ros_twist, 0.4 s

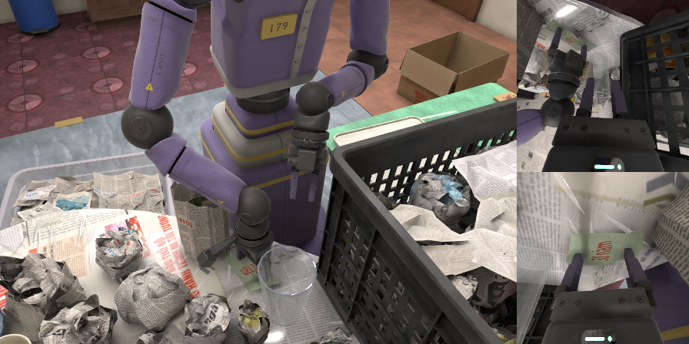R 274 -150 17, -1 -1 -100, -96 -27 1, 62. L 257 -36 161, 41 -29 -86, 57 82 0, 24. Camera 717 -340 721, -67 31 -68, 41 91 0

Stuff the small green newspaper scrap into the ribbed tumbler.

right_twist: {linear: {x: -0.001, y: 0.001, z: -0.014}, angular: {x: 0.00, y: -0.01, z: 0.00}}
right_gripper: {position: 0.050}
left_twist: {linear: {x: 0.000, y: 0.000, z: 0.000}, angular: {x: 0.00, y: 0.00, z: 0.00}}
left_gripper: {position: 0.024}
